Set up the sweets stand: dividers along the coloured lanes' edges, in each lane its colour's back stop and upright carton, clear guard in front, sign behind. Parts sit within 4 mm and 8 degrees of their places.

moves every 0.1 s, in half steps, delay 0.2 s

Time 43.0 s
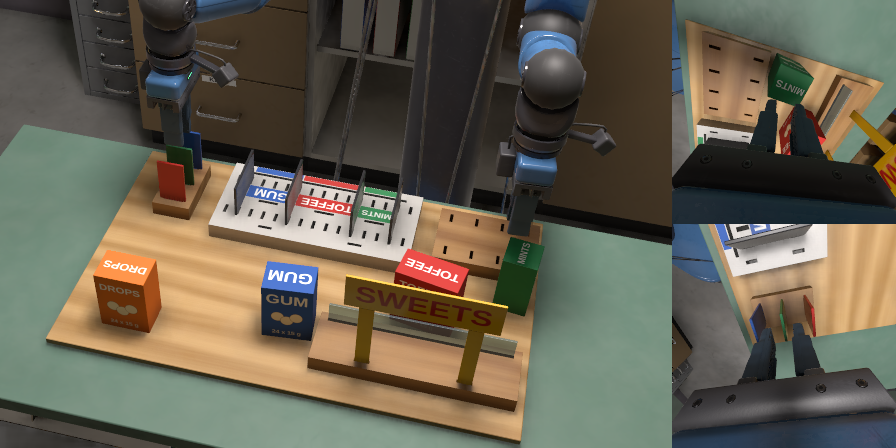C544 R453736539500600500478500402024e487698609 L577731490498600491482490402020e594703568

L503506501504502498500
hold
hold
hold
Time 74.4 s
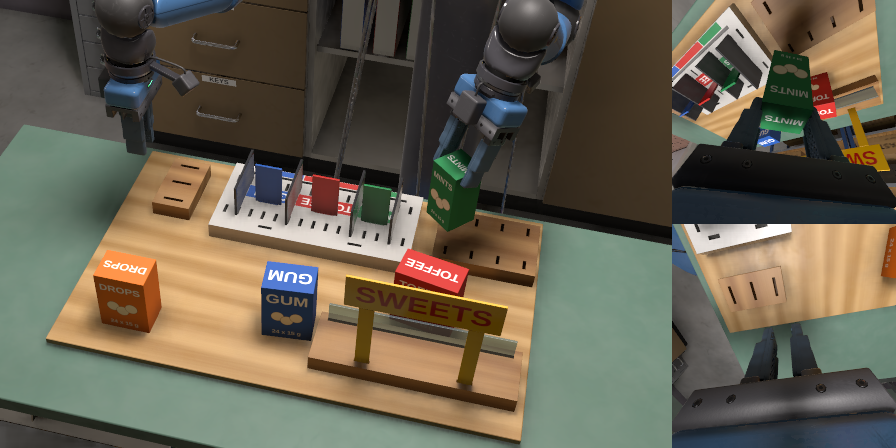C544 R440733530500600500479500402021e479690598 L551719510473593476566500425050e596706586

L436474553501442502500
L443484548499448503500
L456500538501460502500
L470512527501472502500
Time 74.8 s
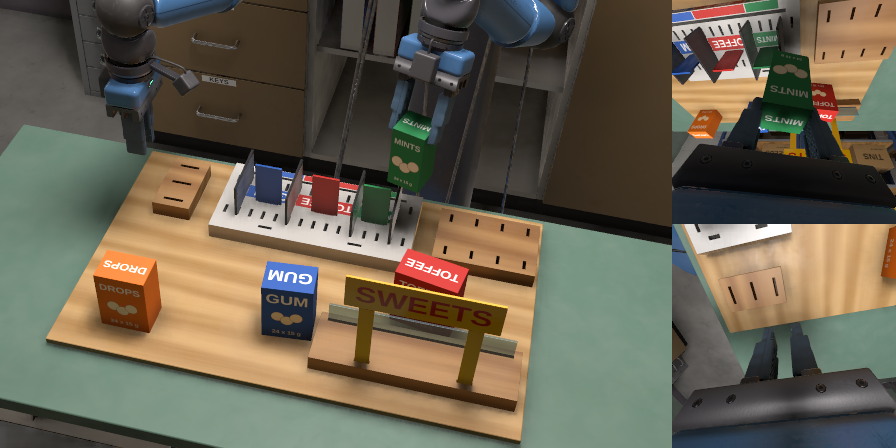C544 R440733530500600500479500402021e479690598 L536713522486593466592500460050e592706585

L485518516500484500500
L496516506502494499500
L500510500
L500502500
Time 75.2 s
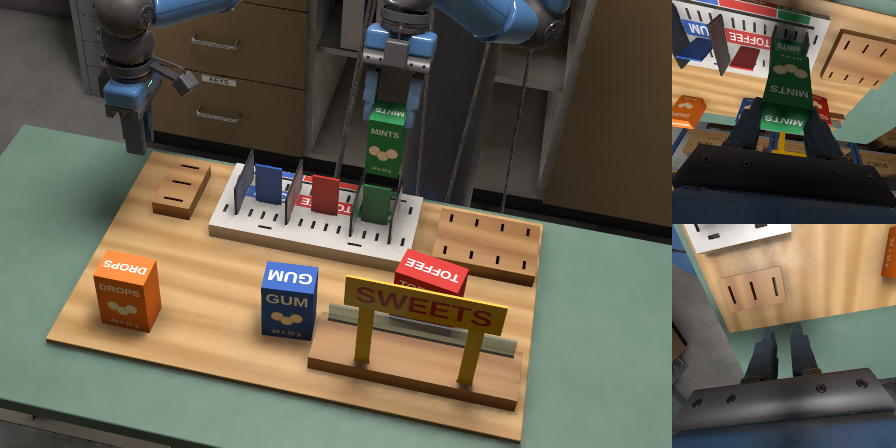C544 R440733530500600500479500402021e479690598 L531716527492593463598499478050e591706585

hold
hold
L500512500
L502528499
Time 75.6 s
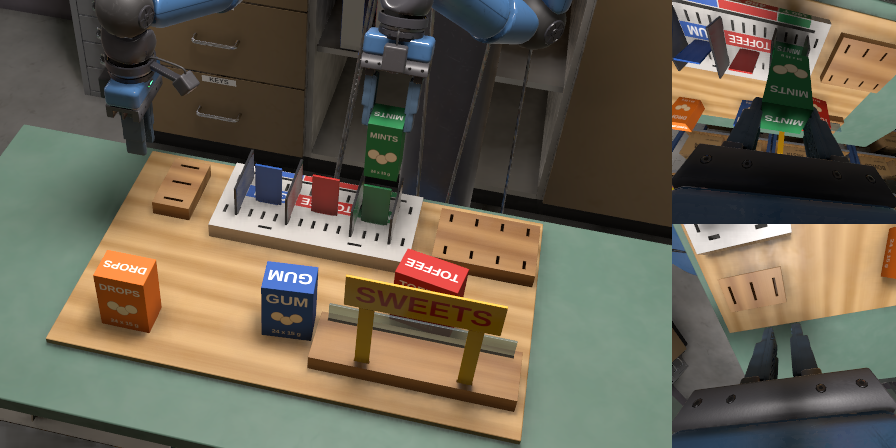C544 R440733530500600500479500402021e479690598 L531717527492593464598500478050e591706585

L503538501
L501542502
L501546502
L500546500498500501500
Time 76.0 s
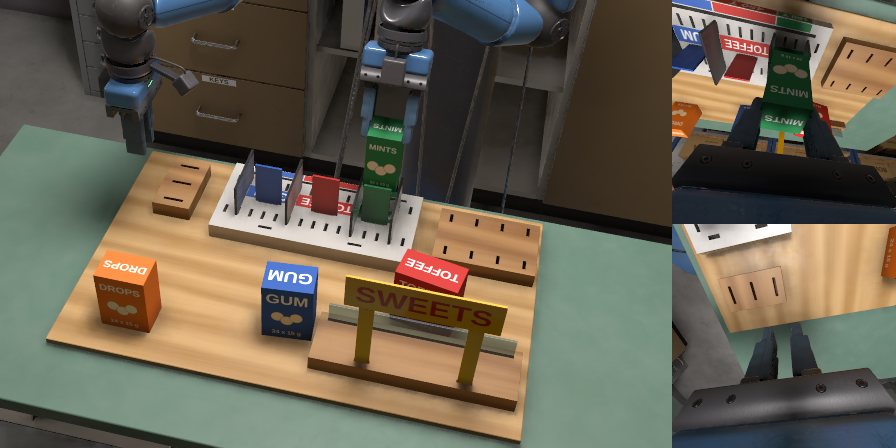C544 R440733530500600500479500402021e479690598 L531725526492593464598500478050e595706588

L500546500
L501542502
L501530502
L500518500
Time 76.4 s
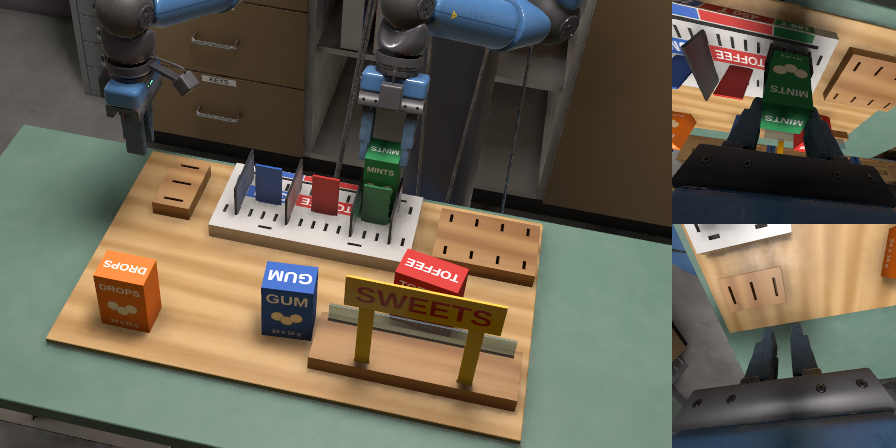C544 R440733530500600500479500402021e479690598 L531735526492593463598500478050e598706590

L500508500
hold
hold
L500498500500500500516
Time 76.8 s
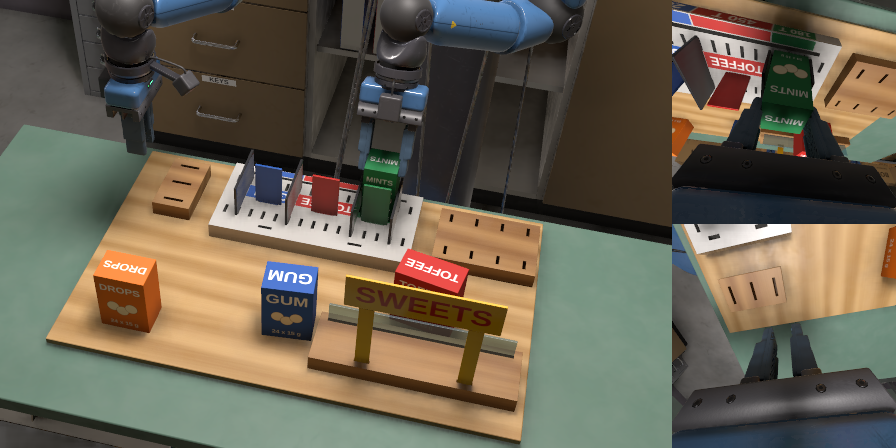C544 R440733530500600500479500402021e479690598 L531738526492593463598500478050e599706591

hold
hold
hold
hold
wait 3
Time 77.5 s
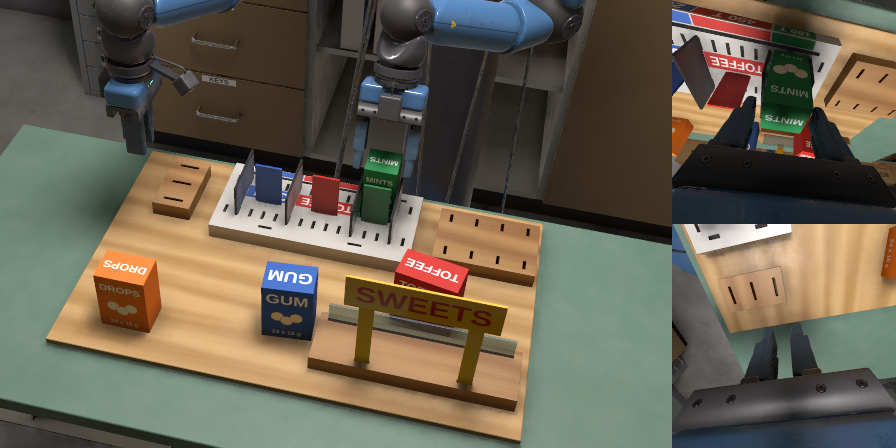C544 R440733530500600500479500402021e479690598 L531738526492593463598500478066e599706591

L500482504
L501464506
L503450503500504500500
L507444497500512500508
L512460477500530500500
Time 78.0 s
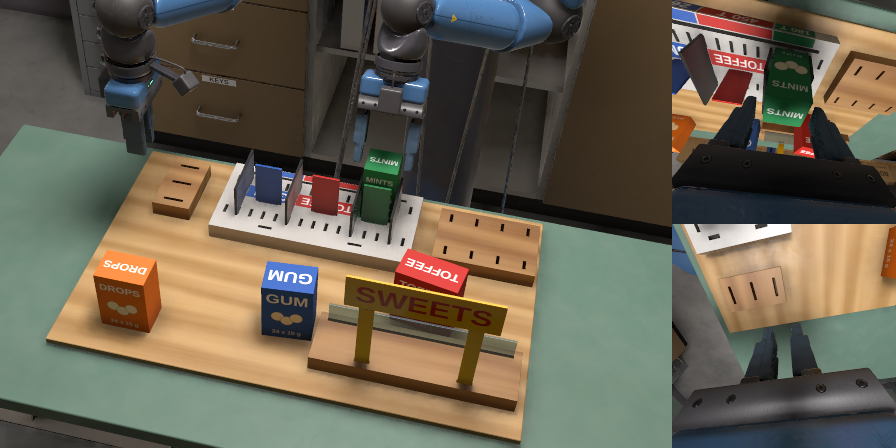C544 R440733530500600500479500402021e479690598 L531733527492593463597500478066e598706590

L514482454500548500500
L517498437500560500500
L519506432500568500500
L520510429499570498500
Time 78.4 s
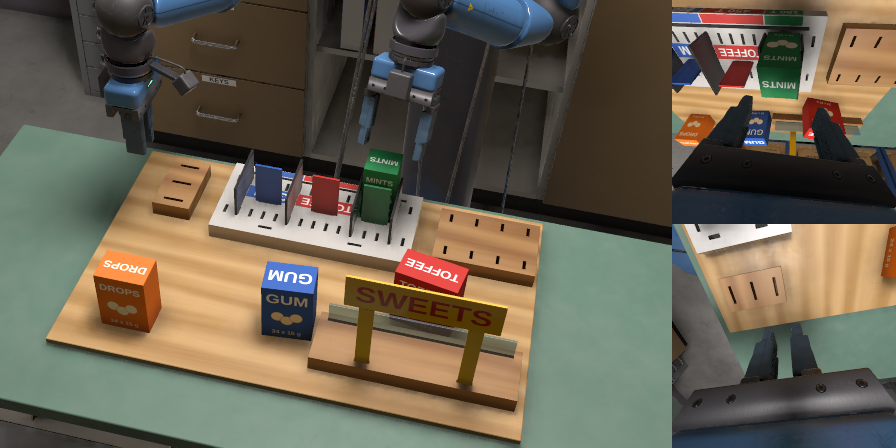C544 R440733530500600500479500402021e479690598 L533725520482593467588500452074e596706588

L520512429499570498500
L521512431500570500500
L524510432498570501500
L524510432497572499500
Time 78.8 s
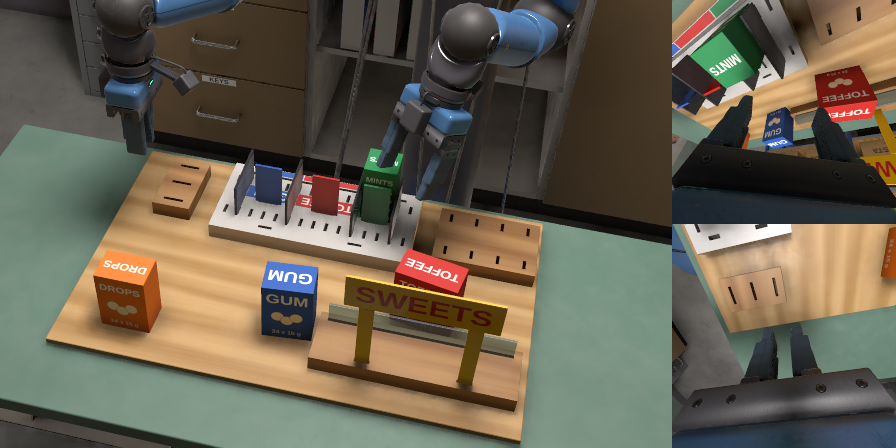C544 R440733530500600500479500402021e479690598 L538728505468593482551501414074e592705578

L524510432499570498500
L525510434500568500500
L524508438500564500500
L520506451497552499500
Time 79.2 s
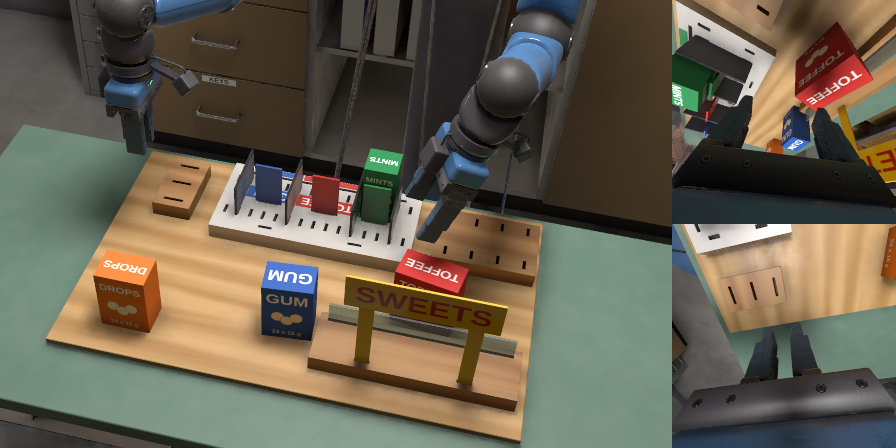C544 R440733530500600500479500402021e479690598 L543730489463593501500501400074e589700559

L515504465497538499500
L510502478500524500500
L506500489500514500500
L503500497
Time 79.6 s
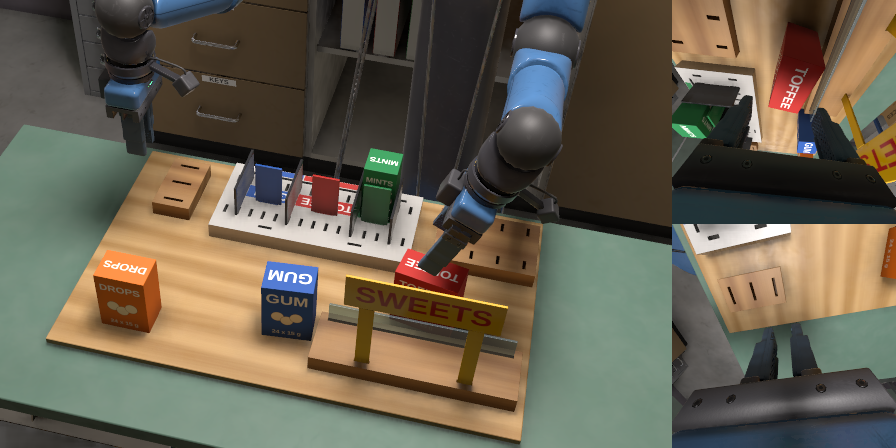C544 R440733530500600500479500402021e479690598 L547732479465593514464500407074e587694546

hold
L500500500
hold
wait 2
L498510501500502500500
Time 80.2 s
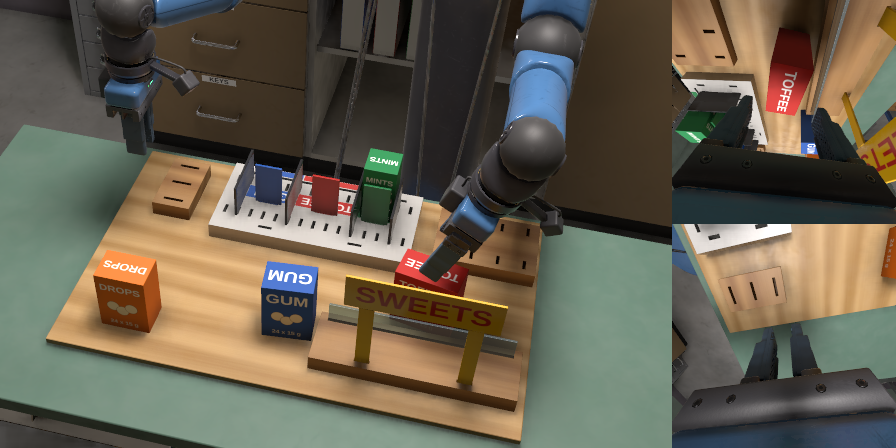C544 R440733530500600500479500402021e479690598 L548732478466593515461500408074e587693545

L495522503
L493532503
L495538503
L495536503
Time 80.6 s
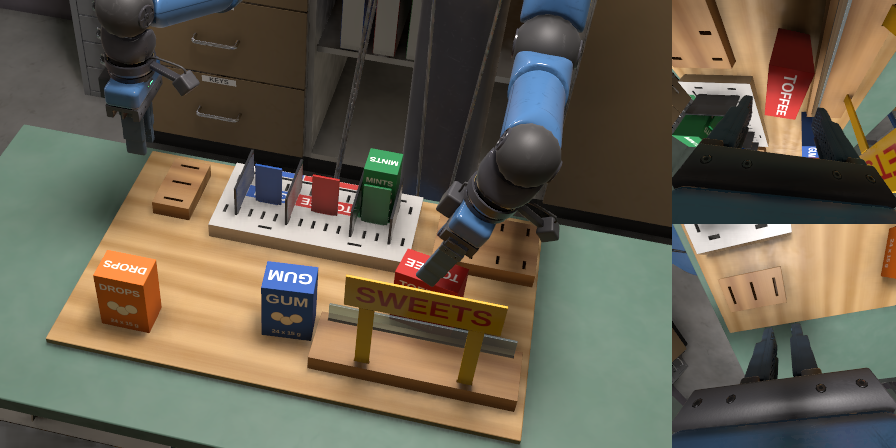C544 R440733530500600500479500402021e479690598 L547737479466593515460500408074e587693546

L495532503497500499486
L497524503
L499514503500500500500
hold
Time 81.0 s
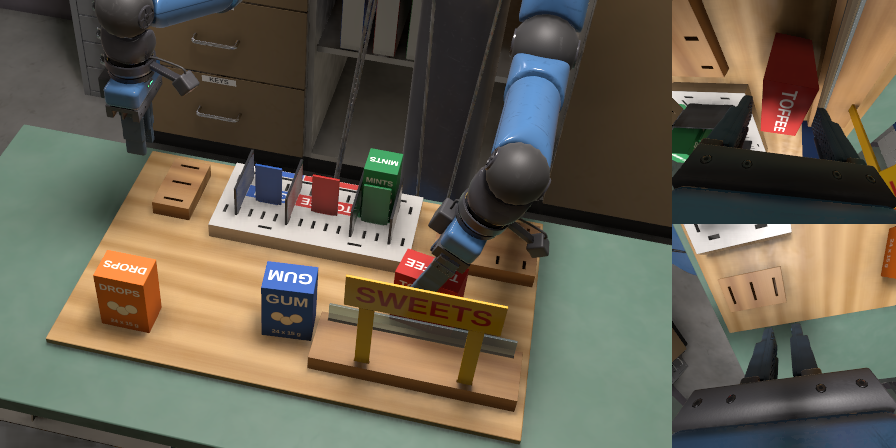C544 R440733530500600500479500402021e479690598 L546744479466593515460500408074e587694547

L500500500
L500500500500500500485
hold
hold
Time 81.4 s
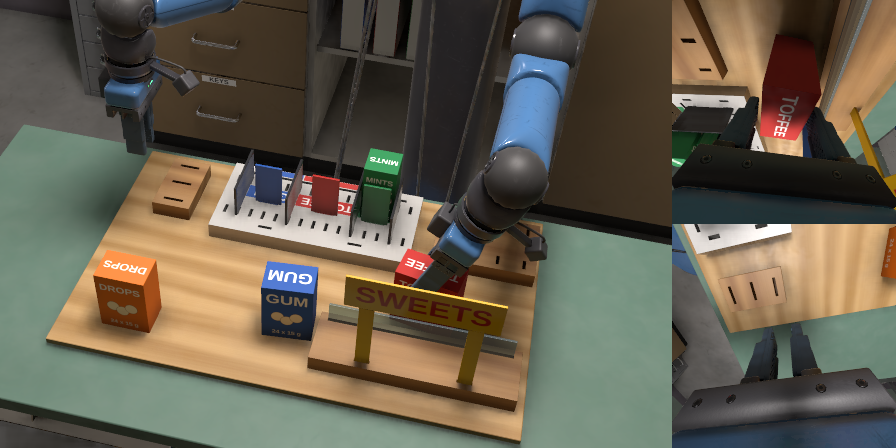C544 R440733530500600500479500402021e479690598 L546745479466593515460500408050e587694547

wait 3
L499484503
L497466508
L484448523500498500500
L472436544500496500500
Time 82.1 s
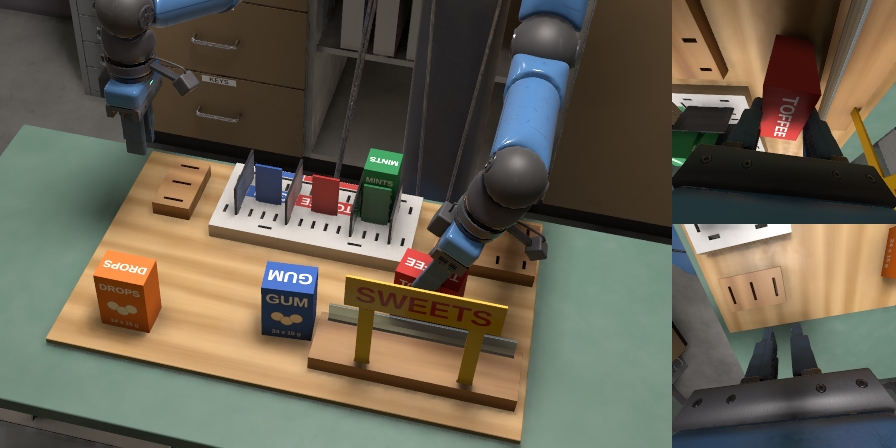C544 R440733530500600500479500402021e479690598 L545742479466593515460500408049e587694548

L461430560498494501500
L455432574498492501500
L454436583491492504500
L456438586484494509500
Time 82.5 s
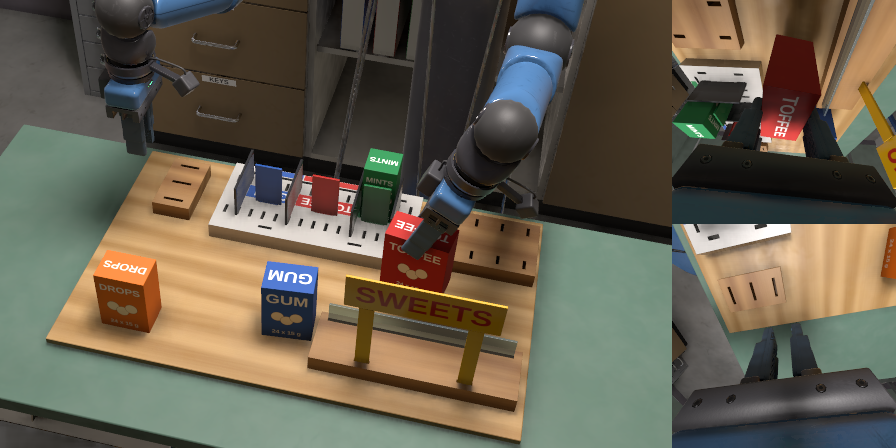C544 R440733530500600500479500402021e479690598 L539729490466593513463499407049e585698555

L457438588485494511500
L457438588488492512500
L457438588491492513500
L454440587493492514500
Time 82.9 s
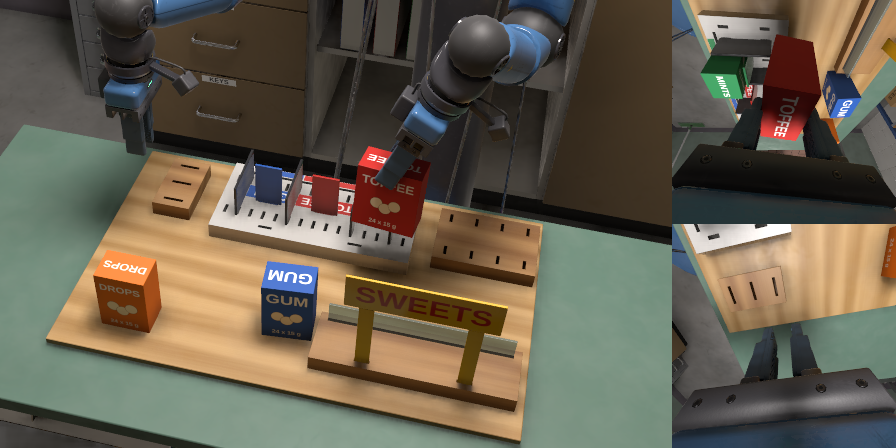C544 R440733530500600500479500402021e479690598 L529715509460591501469487406049e586703570

L452454582498492510500
L452474573504494505500
L455510551514494496500
L461542531519496489500
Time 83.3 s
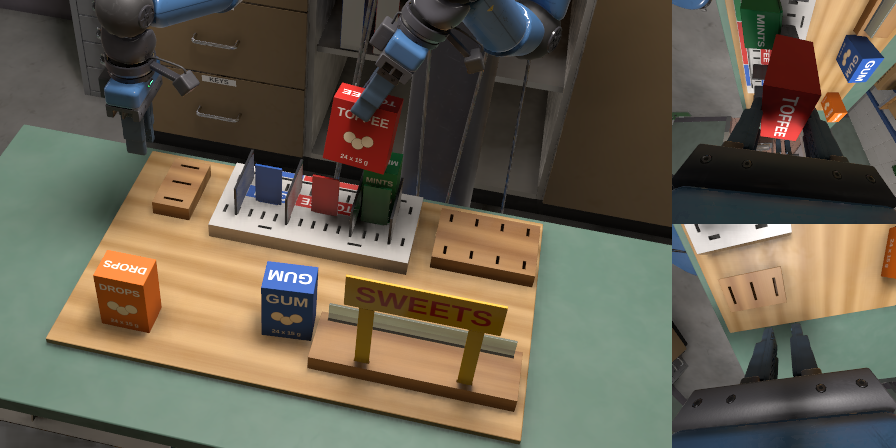C544 R440733530500600500479500402021e479690598 L519704527453588495476482405049e586704577

L472554511518498485500
L483548497514500487500
L491534495509500491500
L497518497506500495500
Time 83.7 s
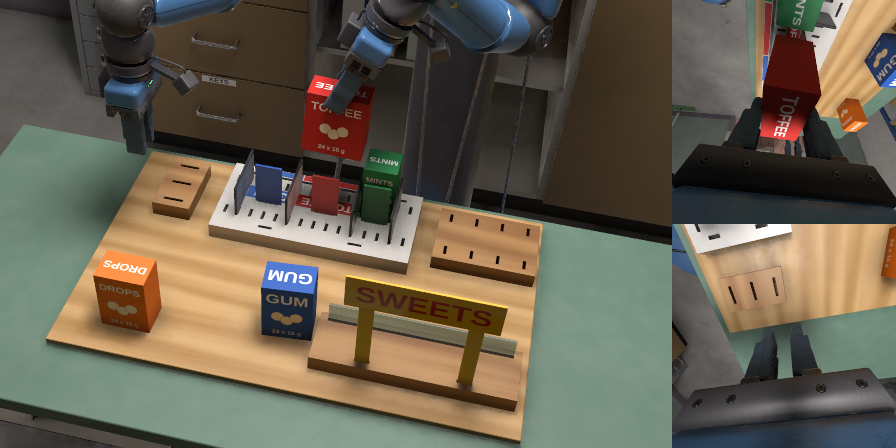C544 R440733530500600500479500402021e479690598 L511713533461592504478495403049e583703575

L500508500
hold
hold
hold
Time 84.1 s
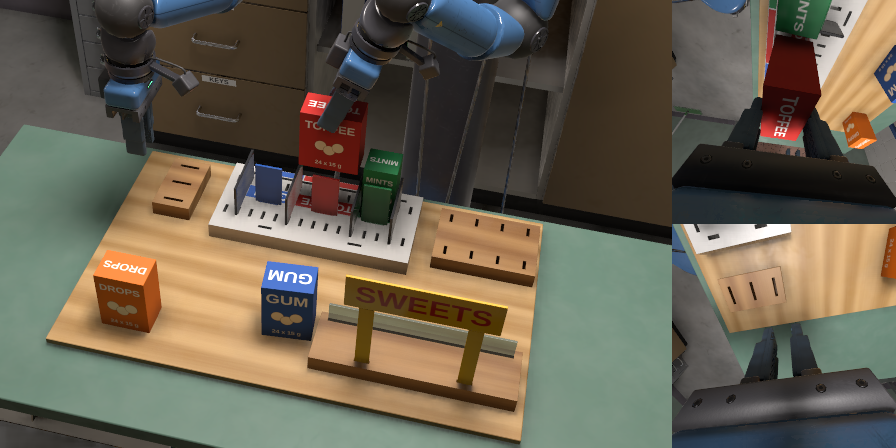C544 R440733530500600500479500402021e479690598 L510717532464593508478500402049e582703575

L498510501
L496524502
L498536501
L500542500
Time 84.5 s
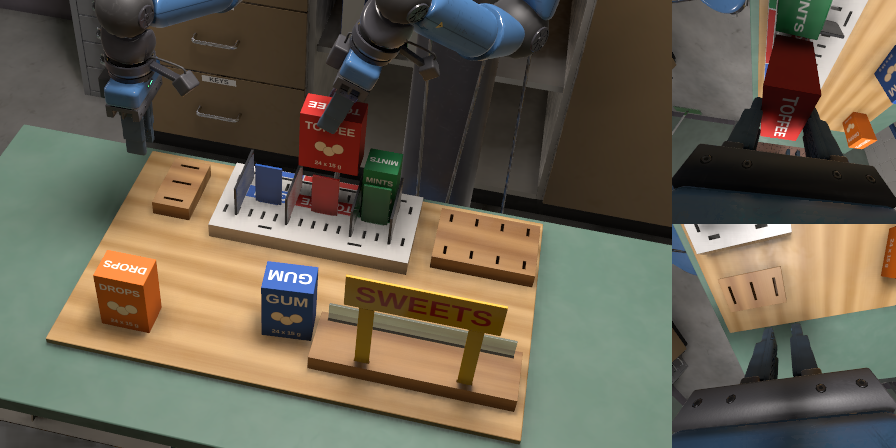C544 R440733530500600500479500402021e479690598 L510719532464593508478500402049e583703576

L503546501
L503546501
L500544500
L500540500
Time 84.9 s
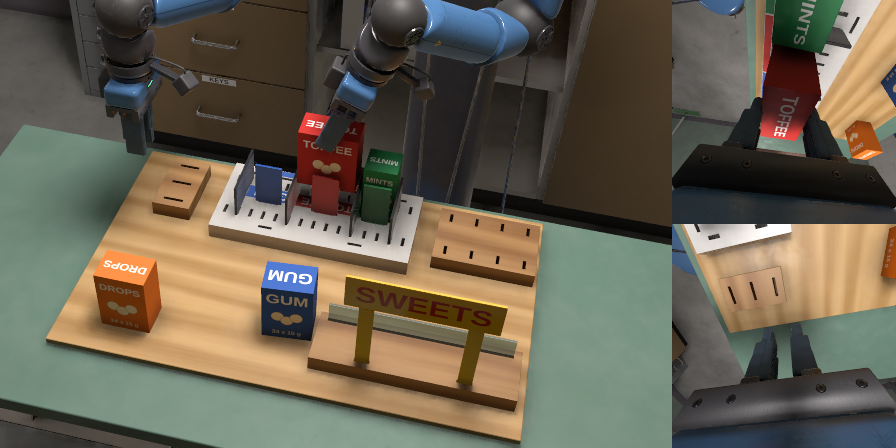C544 R440733530500600500479500402021e479690598 L510729532464593508478500402049e586704578

L501530502
L501518502
hold
L502500499
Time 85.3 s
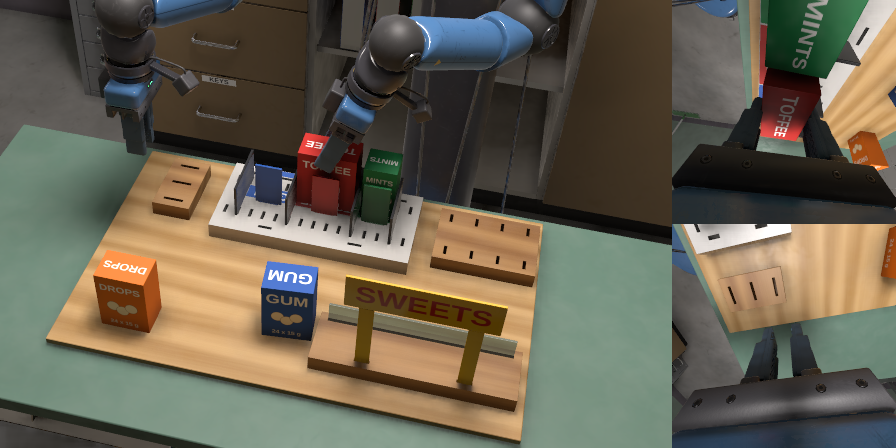C544 R440733530500600500479500402021e479690598 L510737532464593508478500402049e587705580

hold
L500498500
L500500500500498500517
hold
